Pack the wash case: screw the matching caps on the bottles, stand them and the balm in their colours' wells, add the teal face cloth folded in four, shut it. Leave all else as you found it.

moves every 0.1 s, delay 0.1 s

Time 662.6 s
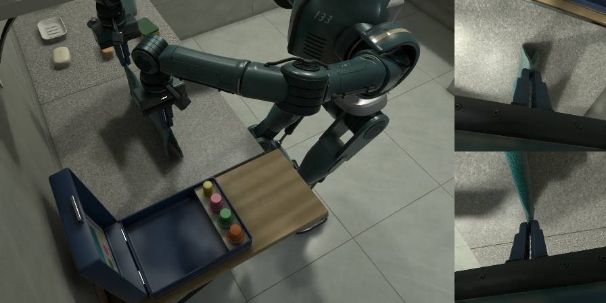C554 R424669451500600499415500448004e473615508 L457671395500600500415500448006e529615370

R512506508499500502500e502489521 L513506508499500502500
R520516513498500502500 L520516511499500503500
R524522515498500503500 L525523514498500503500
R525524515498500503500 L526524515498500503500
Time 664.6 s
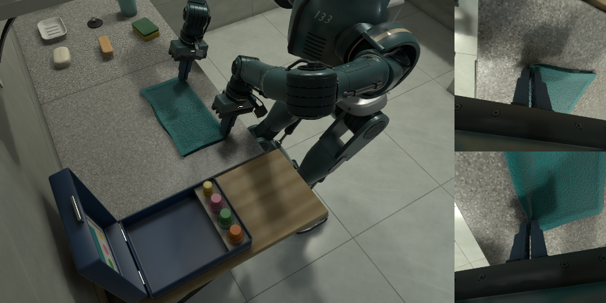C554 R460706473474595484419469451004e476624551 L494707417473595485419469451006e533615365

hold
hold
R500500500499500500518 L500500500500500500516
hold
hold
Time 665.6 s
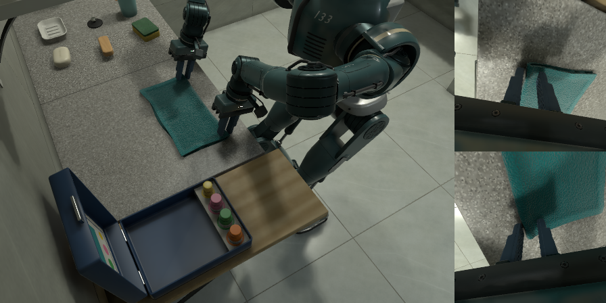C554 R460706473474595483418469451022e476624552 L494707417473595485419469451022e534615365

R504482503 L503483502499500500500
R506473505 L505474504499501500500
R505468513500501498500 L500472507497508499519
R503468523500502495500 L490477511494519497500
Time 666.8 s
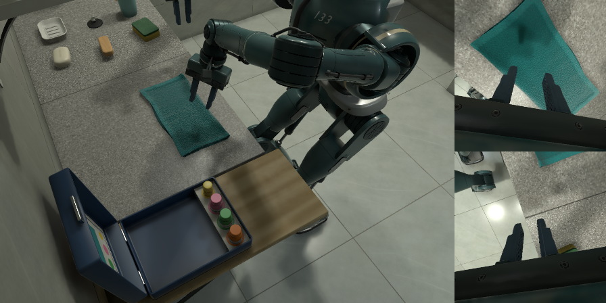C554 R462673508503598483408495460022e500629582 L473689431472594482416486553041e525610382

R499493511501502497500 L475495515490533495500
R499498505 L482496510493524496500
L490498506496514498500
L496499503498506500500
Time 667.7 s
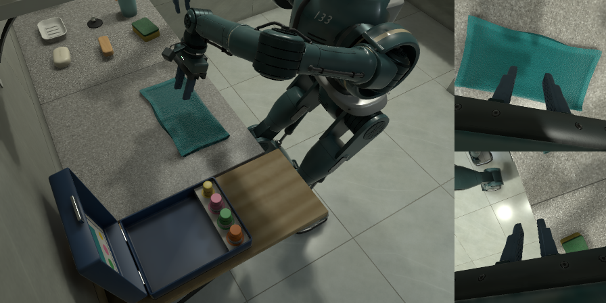C554 R461670512506598483407499462022e501630582 L463688437471594481448500585041e521613388

L499511501
L498521502500502500500
L498530503500502500500
L498532502500502500500
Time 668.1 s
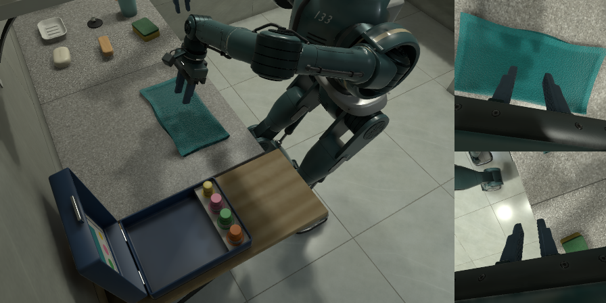C554 R461670512506598483407499462022e501629582 L463696438470594482450501586041e519616390

L499529501
L499522501
L500515501
L500507500
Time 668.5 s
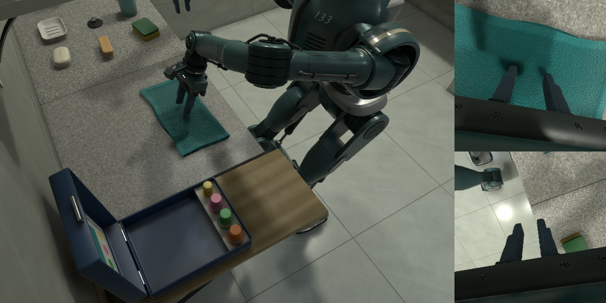C554 R461670512506598483407499462022e501629582 L462705439470594483451501587041e516621391

hold
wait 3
L500501499
L499503499
L499504499
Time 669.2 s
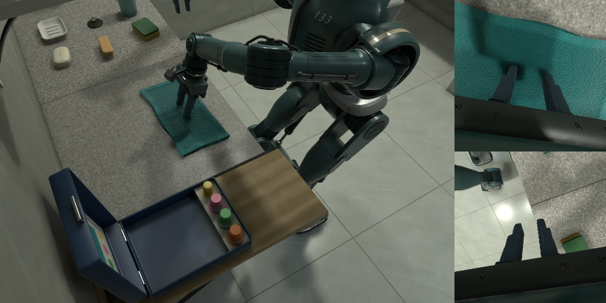C554 R461670512506598483407499462022e501629582 L462706438470594483451501587041e516622391

hold
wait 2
L499501500
L499502500
L499503500
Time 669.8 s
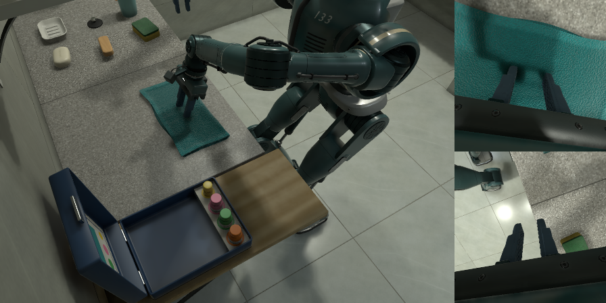C554 R461670512506598483407499462022e501629582 L462707438470594483451501587041e516622391

hold
hold
hold
L499502500
hold
L500503499
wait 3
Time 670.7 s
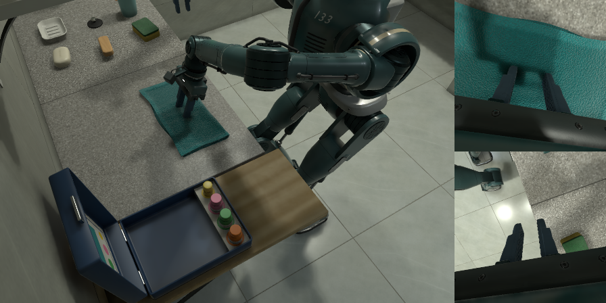C554 R462670512506598483407499462022e501629582 L462708438470594483451500587041e516623391

L500503500500500500490
L500503500500500500490
L500503499500500499490
L500502499500500499490
L500502500500500500490
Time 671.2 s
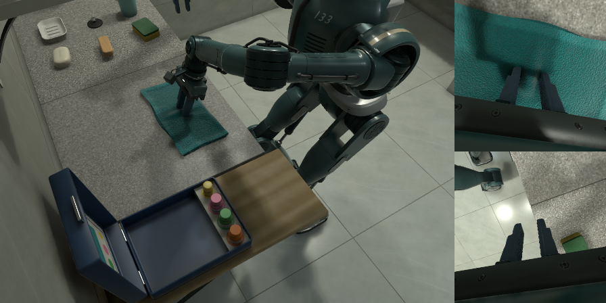C554 R462670512506598483407499462022e501629582 L462708438470594483451500587023e516623391

L500503500500500500490
L500503500500500500491
L501503499500500499493
L501502499500500499494
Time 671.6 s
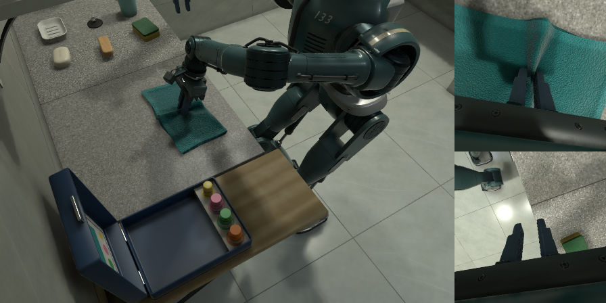C554 R462670512506598483407499462022e501629582 L461708438470594483451500587011e516623391

L501502500500500499495
L500503500500500500495
L500503500500500500495
hold
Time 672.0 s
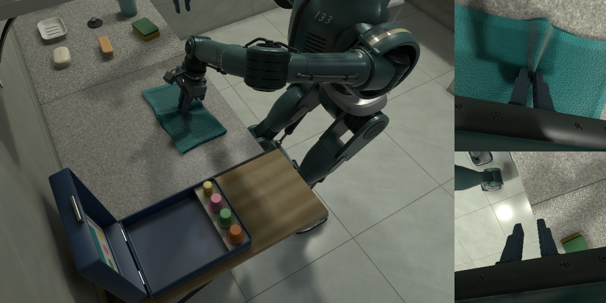C554 R462670512506598483407499462022e501629582 L461708438470594483451500587010e516623391

hold
L501497500
L501489500
L500476500
L500464500
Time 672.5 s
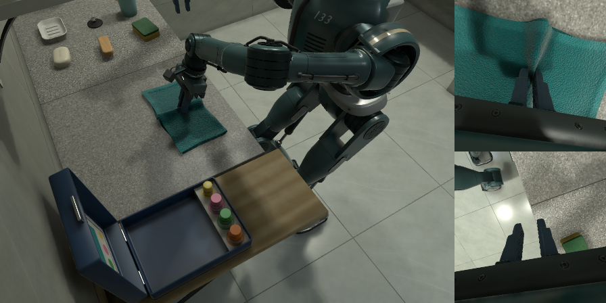C554 R461670512506598483407499462022e501629582 L461703438470594483451500587009e517620390

L501455500
L501450500
L500448500
L500451499
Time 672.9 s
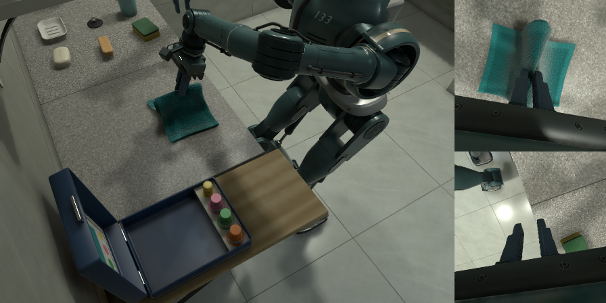C554 R461670512506598483407499462022e501629582 L462682438470594483451500587008e521611388

L498459493
L495469484
L492483471e510494484
L488494460e510500478
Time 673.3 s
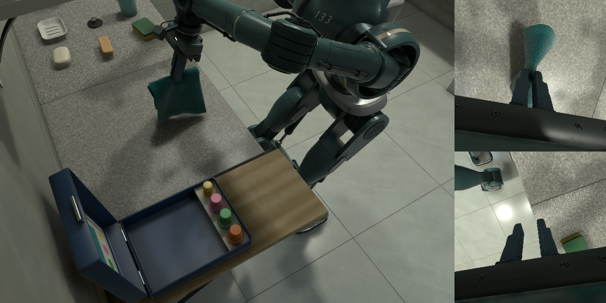C554 R461670512506598483407499462022e501629582 L460669432470594483451500587008e526606385

L486500453500501500500e510506475
L486503451e510509474
L486503451e509509477
L486503451e508509479
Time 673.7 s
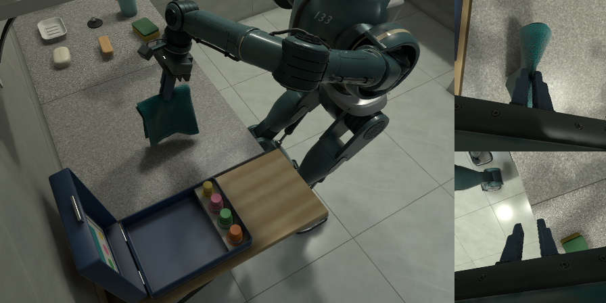C554 R461670512506598483407499462022e501629582 L454669411470594483452500588008e530609374

L485503452500500500500e507510482
L485503452e506511484
L486503451500500500500e506511486
L488503451e506511487
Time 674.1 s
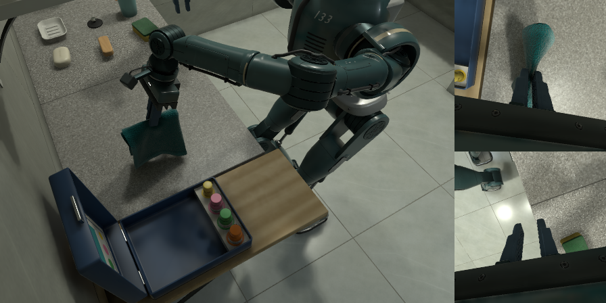C554 R461670512506598483407499462022e501629582 L448671390470594483452500588008e533614367

L493503452e507510486
L498504452e510508484
L506505456
L512505461
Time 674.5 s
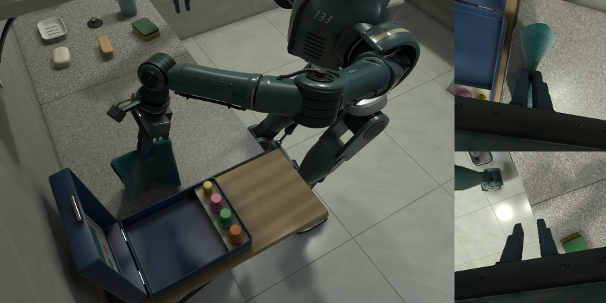C554 R461670512506598483407499462022e501629582 L447672370470594483452501588008e537617361

L516505465
L518505466
L518506466
L518508466501500500500
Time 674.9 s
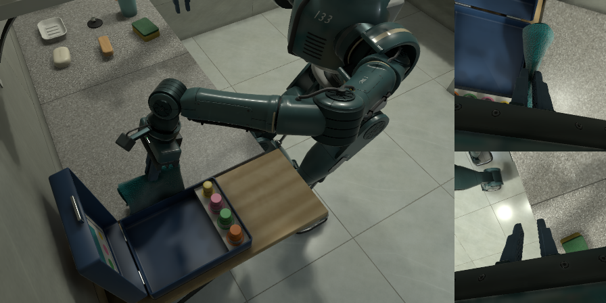C554 R461670512506598483407499462022e501629582 L454675355470594483452501588008e546620352

L517511468
L517514469
L516516471
L514517473e515506491
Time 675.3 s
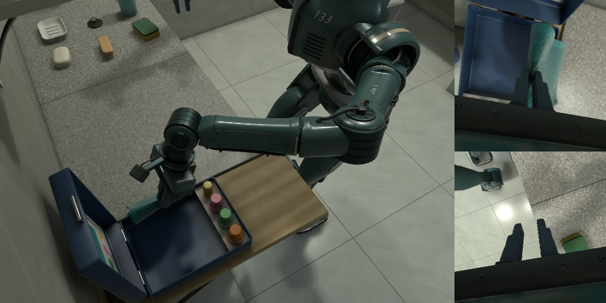C554 R461670512506598483407499462022e501629582 L462680342470594484452500588008e554624346

L513519474
L513520475
L512522477
L512523478
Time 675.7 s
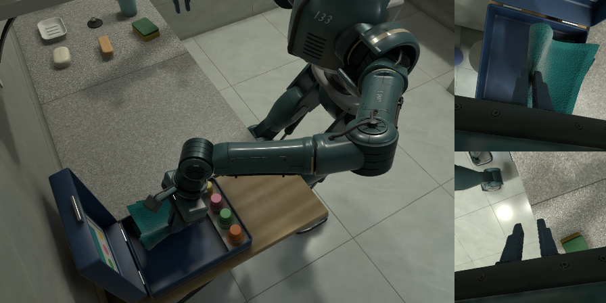C554 R461670512506598483407499462022e501629582 L467689331470594484452500588008e559628343

R500500500 L510523480
L510523482
L508522485
L507519487
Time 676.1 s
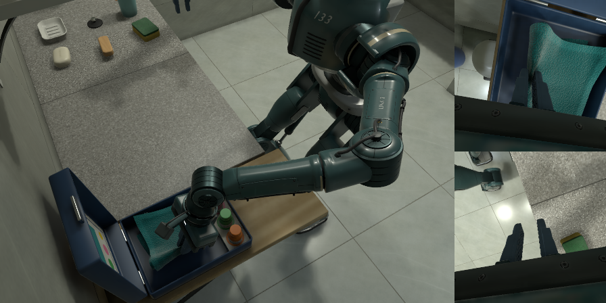C554 R461670512506598483407499462022e501629582 L471699324470594483452500588008e562632341

L505515490
L504511492
L502507496
hold
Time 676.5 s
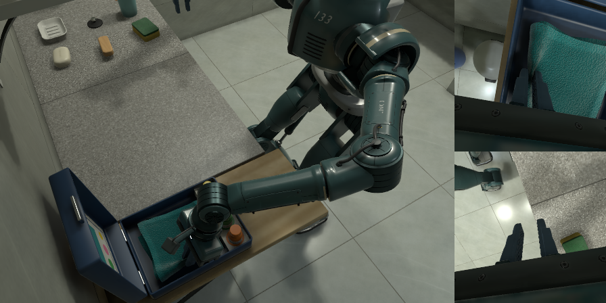C554 R461670512506598483407499462022e501629582 L473704320470594483452500588008e563635340

hold
hold
L500500500500501500512
hold
L500500500500500500500
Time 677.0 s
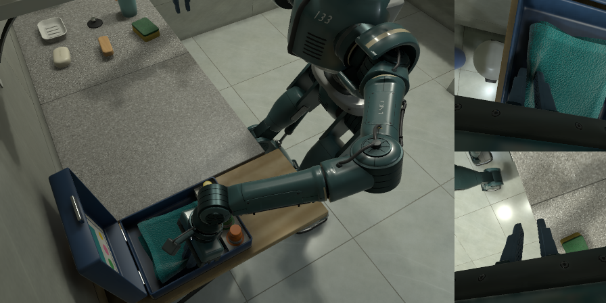C554 R461670512506598483407499462022e501629582 L473704320470594484453500588020e563635340

hold
L500498501
L502494501
L504486502
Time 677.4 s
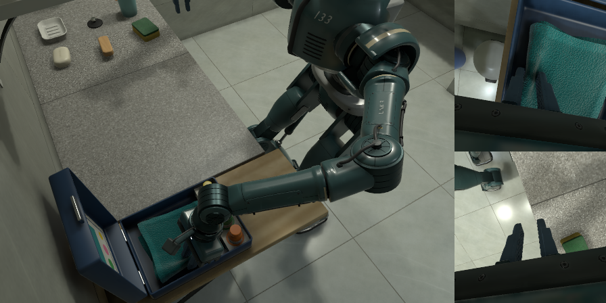C554 R461670512506598483407499462022e501629582 L473703320470594484452500588020e563635340

L506478503
L506473505
L504471506499500501500
L497470509498500503500e506486501
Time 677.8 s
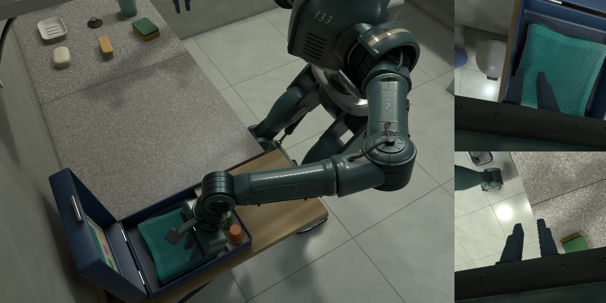C554 R461670512506598483407499462022e501629582 L475692322469594483452500588020e567631340

L490469512498500505500
L484470514497500506500
L483473514497500506500
L485478512497501505500
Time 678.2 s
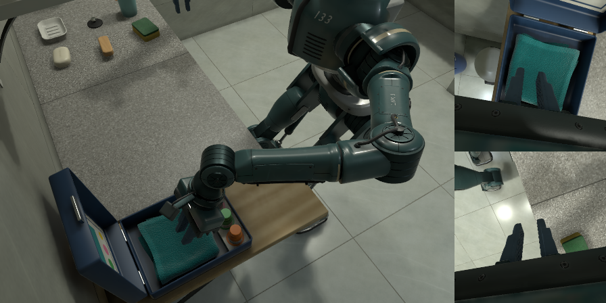C554 R461670512506598483407499462022e501629582 L470680328462590479452500588020e566626341

L490484508498501504500
L494492504499500502500
L498497502
hold
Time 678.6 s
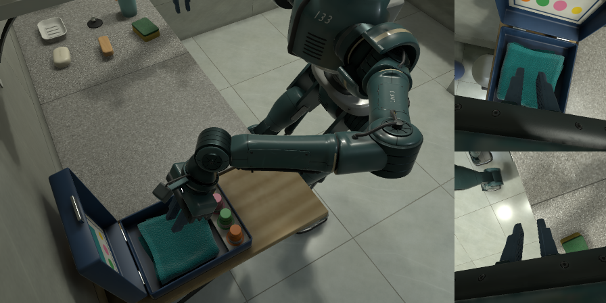C554 R461670512506598483407499462022e501629582 L467675330459588478453500588020e565624342

L500500500
hold
L499498499500500501540
L497493499499500502540
L493485498498500504540
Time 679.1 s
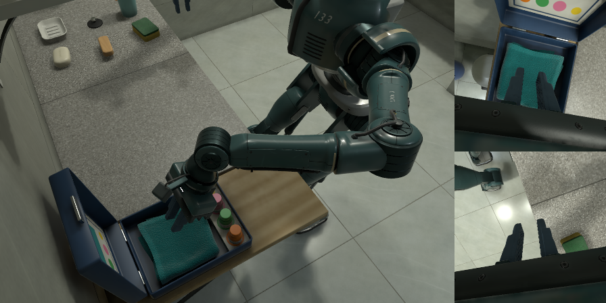C554 R461670512506598483407499462022e501629582 L467674330458588478453500588030e566624342

L489475497496500507534
L484465495495500509500
L481457494494500511500e497487505
L479452493494500513500
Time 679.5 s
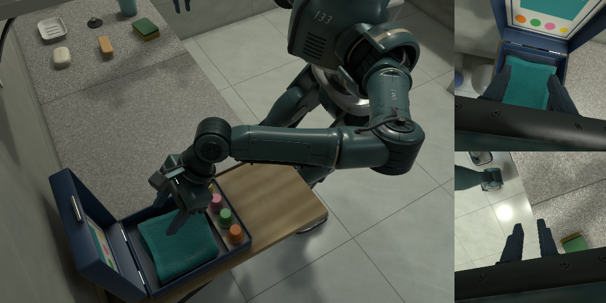C554 R462670512506598483407499462022e501629582 L461663328449582473453500588066e565620343

L479450493493500513500
L479450493493500513500
L478450494493499513500
L480453495494499512500
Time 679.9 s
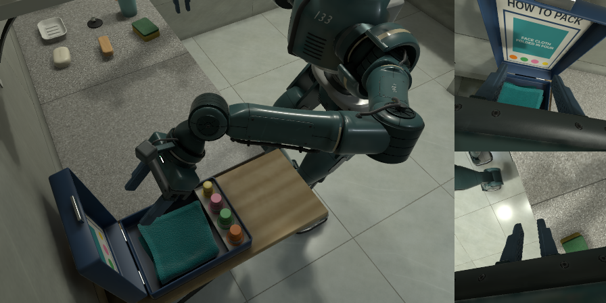C554 R461670512506598483407499462022e501629582 L452641325435567465453500588068e562616345

L483460495494500511500
L488469495495500508500
L492480497497500505500
L495489499499500503500
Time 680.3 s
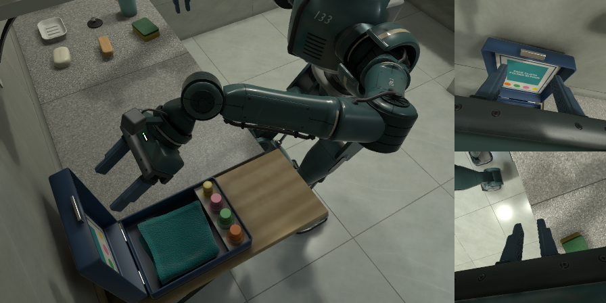C554 R461670512506598483407499462022e501629582 L446626323427555460452500588068e559613348

hold
hold
hold
hold
L496503498
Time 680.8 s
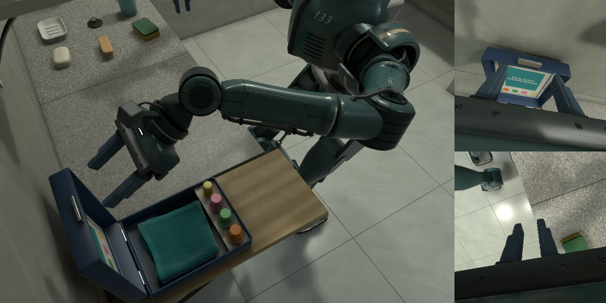C554 R461670512506598483407499462022e501629582 L445624323426554460452500588068e559613348

L492506495
L487509493
L483512491499500501500
L481514490
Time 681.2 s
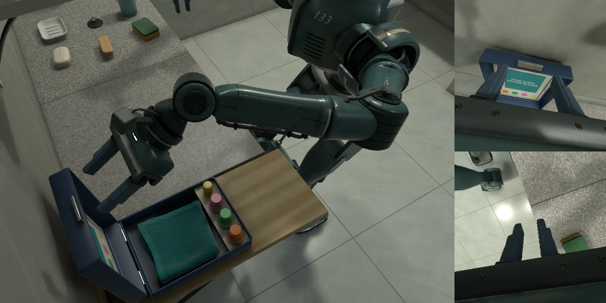C554 R461670512506598483407499462022e501629582 L441627321426554460452500588068e554615349

L482514491
L485511493
L490507495
L495504497
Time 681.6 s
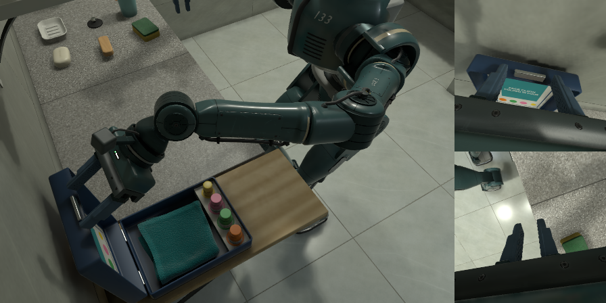C554 R461670512506598483407499462022e501629582 L434632318425553460452500588068e548618352

hold
hold
L500500500500500500460
L500500500500500500460
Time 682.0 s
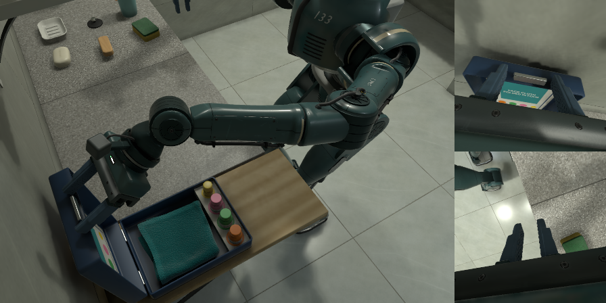C554 R461670512506598483407499462022e501629582 L433633317425553460452500588068e547618352

L500500500500500500460
L500500500500500500460
L500500500500500500490
L500500500500500500490
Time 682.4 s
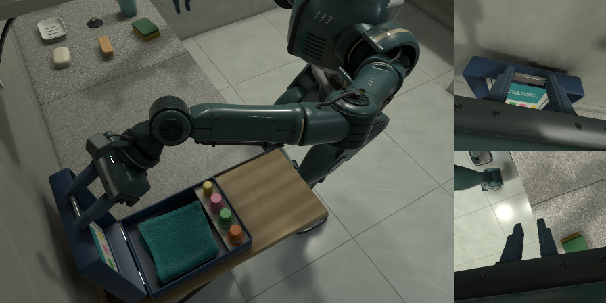C554 R461670512506598483407499462022e501629582 L433633317425553460453500588050e547618352

L500500500500500500490
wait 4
L505499502500500499500e505495499
L510499505501500498500e510492497
L519499510502500497500e518493492
L528499514503500495500
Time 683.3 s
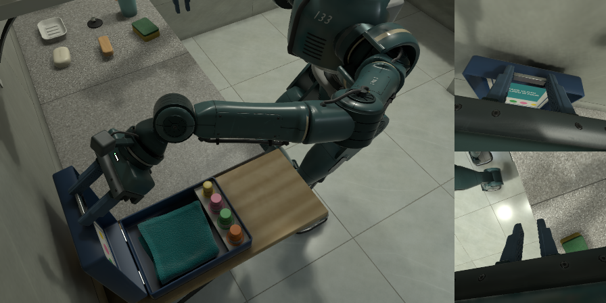C554 R461670512506598483407499462022e501629582 L437633319426554460452500588050e551616350

L536502519504501494500
L541506521504501493500
L544510522504501492500
L543514522504501492500
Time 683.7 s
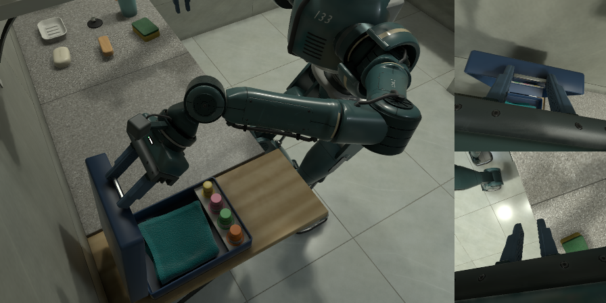C554 R462670512506598483407499462022e501629582 L453634328431562463452500588050e565614345

L542518521505501492500
L541522520505501491500e528504492
L539526519505500491500
L537529518505500492500
